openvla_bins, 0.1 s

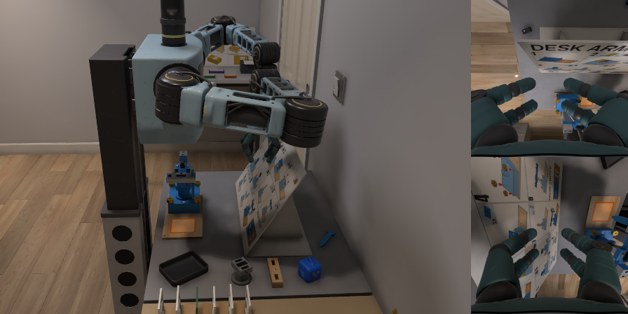R 70 -3 1257, -5 92 40, -99 -1 -10, 35, tips 19 -26 131, 19 26 131, -19 26 131, -19 -26 131. L 93 -125 1436, -2 90 43, 6 43 -90, 34, tips 18 25 109, 19 -25 110, -19 -25 110, -19 25 109. Base. Camera 1572, 2 -90 -43

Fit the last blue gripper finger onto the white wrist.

138 119 119 129 140 132 80 128 128 128 128 128 128 128 128 128 128 128 128 128 128 128 128 128 128 79 128 128 128 128 128 128 128 128 128 128 128 128 128 128 128
